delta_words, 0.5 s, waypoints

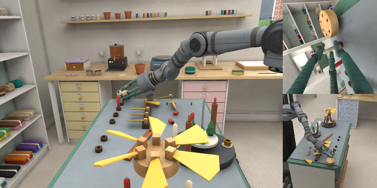R -121 374 1049, -83 49 27, 56 75 35, 38. Base. Camera 1256, -1 33 94, 100 4 0

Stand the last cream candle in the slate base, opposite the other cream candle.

R right 0 close 37 B500500500
